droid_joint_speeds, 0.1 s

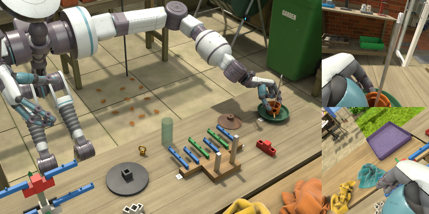R joints 106 48 -34 124 74 -90 121, 670 -97 451, 19 84 -51, 84 -41 -36, 119, tips 21 -14 152, 30 130 154, 6 130 155. L joints -21 90 35 85 33 -48 137, 686 900 60, 66 10 -75, 11 -99 -4, 33, tips 23 -21 153, 21 -94 154, 9 -56 78. Torso joints 352. Camera 1573 -246 1079, -68 40 -61, 51 86 0

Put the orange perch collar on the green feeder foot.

[0.00, 0.00, 0.00, 0.00, 0.00, 0.00, 0.00, 0.00, 0.000, 0.000, 0.000, 0.000, 0.000, 0.000, 0.000, 0.000, 0.000, 0.00, 0.00, 0.00, 0.00, 0.00, 0.00, 0.00, 0.71, 0.001, 0.012, 0.001, 0.000, 0.000, 0.000, 0.000, 0.000, 0.000, 0.000]
